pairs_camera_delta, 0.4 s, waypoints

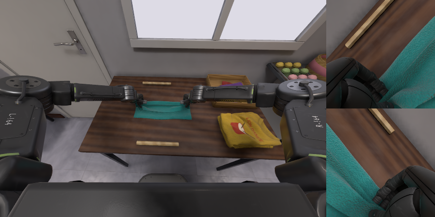R 146 -21 700, 2 66 75, -14 -75 65, 8, tips 13 31 104, 18 51 106, 3 52 105, -12 49 103, -25 50 93. L -143 -21 701, -2 66 75, -13 75 -65, 8, tips 14 -29 105, 18 -50 106, 3 -49 106, -12 -46 104, -25 -47 93. Base. Head 0 54. Camera 1341, 0 -59 -81

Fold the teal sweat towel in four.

R: position x=+2 y=+6 z=-5 grip=+43 thumb thumb_x=+0 thumb_y=-23 thumb_z=+0 index index_x=+0 index_y=+20 index_z=+0 middle middle_x=+0 middle_y=+19 middle_z=+0 ring ring_x=+1 ring_y=+22 ring_z=-1 little little_x=+2 little_y=+24 little_z=-1 | L: position x=-1 y=+6 z=-5 grip=+43 thumb thumb_x=-1 thumb_y=+21 thumb_z=-1 index index_x=+0 index_y=-22 index_z=-1 middle middle_x=+0 middle_y=-22 middle_z=-1 ring ring_x=+1 ring_y=-25 ring_z=-2 little little_x=+2 little_y=-25 little_z=-1 | base forward=+0 left=+0 turn_left=+0.0 | head pan=+0.2 tilt=+0.0
